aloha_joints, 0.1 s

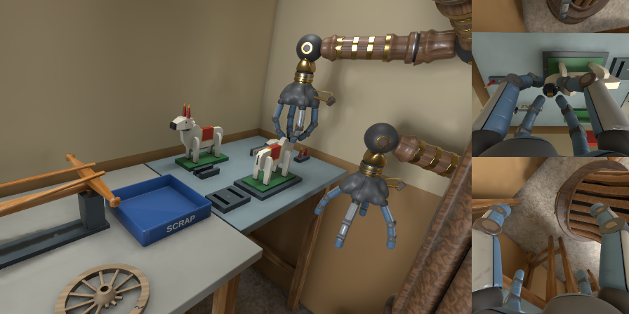R joints 49 22 -117 113 20 -102 -68, 339 58 787, 0 -1 -100, -79 62 0, 195, tips 0 -110 179, 109 0 179, 0 109 179, -109 0 179. L joints -58 76 106 119 -70 -83 -62, 558 244 982, 0 0 -100, -100 -3 0, 42, tips 0 31 179, 30 0 179, 0 -31 179, -30 0 179. Torso joints 469. Base. Camera -377 456 1273, 92 -3 -39, 2 -99 11
[-1.021, 1.332, 1.851, 2.082, -1.222, -1.446, -1.083, 0.21, 0.000, 0.031, 0.179, 0.030, 0.000, 0.179, 0.000, -0.031, 0.179, -0.030, 0.000, 0.179, 0.864, 0.386, -2.045, 1.971, 0.344, -1.779, -1.189, 1.00, 0.000, -0.110, 0.179, 0.109, 0.000, 0.179, 0.000, 0.109, 0.179, -0.109, 0.000, 0.179, 0.469, 0.000, 0.000, 0.000]

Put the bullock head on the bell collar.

[-1.022, 1.335, 1.847, 2.084, -1.226, -1.448, -1.083, 0.22, 0.000, 0.031, 0.179, 0.030, 0.000, 0.179, 0.000, -0.030, 0.179, -0.030, 0.000, 0.179, 0.864, 0.386, -2.045, 1.971, 0.344, -1.779, -1.189, 1.00, 0.000, -0.110, 0.179, 0.109, 0.000, 0.179, 0.000, 0.109, 0.179, -0.109, 0.000, 0.179, 0.469, 0.000, 0.000, 0.000]
